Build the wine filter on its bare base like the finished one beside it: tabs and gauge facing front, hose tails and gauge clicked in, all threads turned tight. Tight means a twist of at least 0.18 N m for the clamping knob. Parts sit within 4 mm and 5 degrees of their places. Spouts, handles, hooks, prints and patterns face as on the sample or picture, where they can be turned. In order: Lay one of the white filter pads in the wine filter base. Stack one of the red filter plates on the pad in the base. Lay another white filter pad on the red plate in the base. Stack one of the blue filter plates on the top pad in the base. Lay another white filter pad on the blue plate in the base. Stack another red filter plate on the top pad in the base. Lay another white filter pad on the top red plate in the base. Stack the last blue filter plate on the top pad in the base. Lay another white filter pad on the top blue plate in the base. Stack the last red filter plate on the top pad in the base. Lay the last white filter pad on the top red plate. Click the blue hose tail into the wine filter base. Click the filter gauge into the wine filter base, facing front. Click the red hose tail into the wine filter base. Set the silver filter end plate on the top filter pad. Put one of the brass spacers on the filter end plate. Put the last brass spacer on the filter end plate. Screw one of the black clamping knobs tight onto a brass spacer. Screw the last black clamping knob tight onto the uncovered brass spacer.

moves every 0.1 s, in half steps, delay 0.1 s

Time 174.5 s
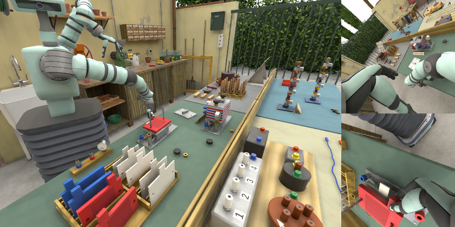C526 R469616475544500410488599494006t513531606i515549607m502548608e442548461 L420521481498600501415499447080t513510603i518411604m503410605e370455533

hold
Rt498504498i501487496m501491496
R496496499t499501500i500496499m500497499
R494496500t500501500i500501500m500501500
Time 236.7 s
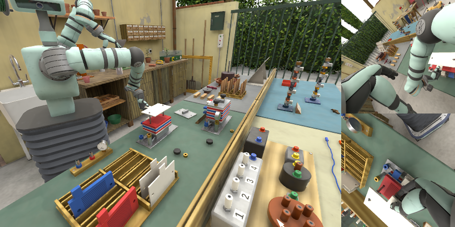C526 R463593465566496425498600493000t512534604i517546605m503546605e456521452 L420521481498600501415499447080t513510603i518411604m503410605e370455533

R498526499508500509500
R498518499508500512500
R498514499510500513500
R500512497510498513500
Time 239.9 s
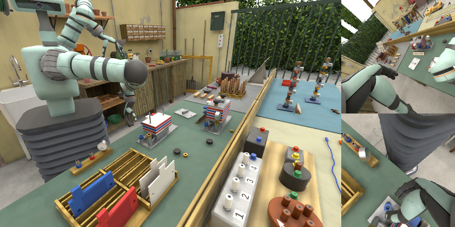C526 R446604439546569445437569534038t513514605i517565605m503565605e467529396 L420521481498600501415499447080t513510603i518411604m503410605e370455533

R492484394518500528500
R491482393518500525500
R491482393518500523500
R490480394514502520500
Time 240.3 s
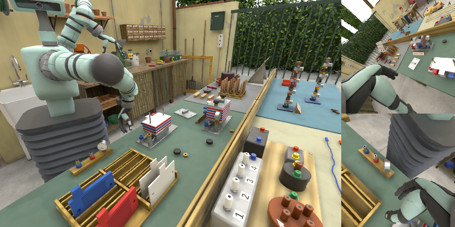C526 R443602413528587459422545544038t513514605i517565605m503565605e447514358 L420521480498600501415499447080t513510603i518411604m503410605e370455533

R487480395513502519500
R487478395514502517500
R487476395514502514500
R484478395512500513500
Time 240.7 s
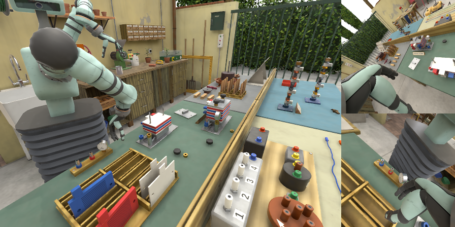C526 R440598389515594470418529550038t513514605i517565605m503565605e427499346 L420521481498600501415499447080t513510603i518411604m503410605e370455533

R483476396512500510500e428458483
R481476395512502507500
R478476395512502507500
R477474397512500507500
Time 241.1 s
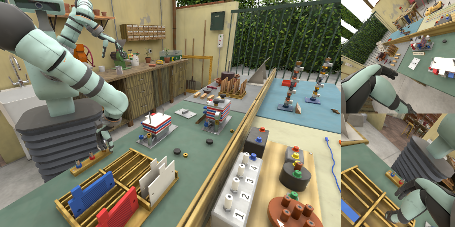C526 R436593366508598480417517554038t513514605i517565605m503565605e412490344 L420521480498600501415499447080t513510603i518411604m503410605e370455533

R476476398512500505500
R474478400512502502500
R473484402513500503500
R472492409515500504500e501512496
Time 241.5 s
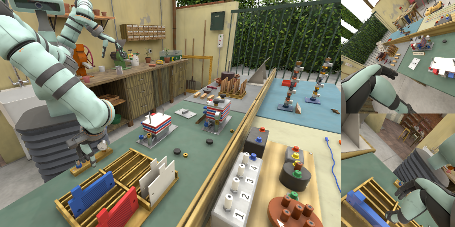C526 R431589344505599491418509556038t513514605i517565605m503565605e406486344 L420521480498600501415499447080t513510603i518411604m503410605e370455533

R480506436513500506500
R490516468509498508500
R495512490
hold
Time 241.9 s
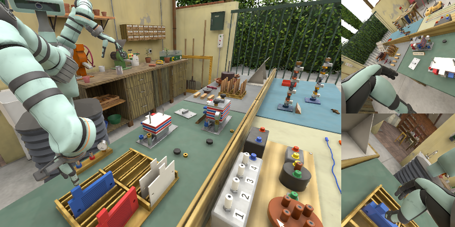C526 R428591332501600500418500557038t513514605i517565605m503565605e409490344 L419521480498600501415499447080t513510603i518411604m503410605e370455533

hold
hold
hold
hold
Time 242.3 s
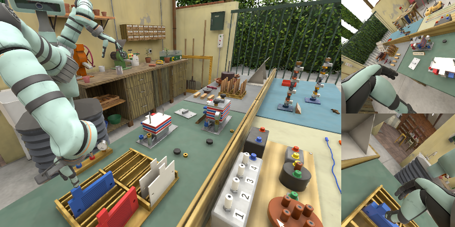C526 R427591332500600500417500556038t513514605i517565605m503565605e410490343 L419521481498600501415499447080t513510603i518411604m503410605e370455533

R500498500
R500498503
hold
hold
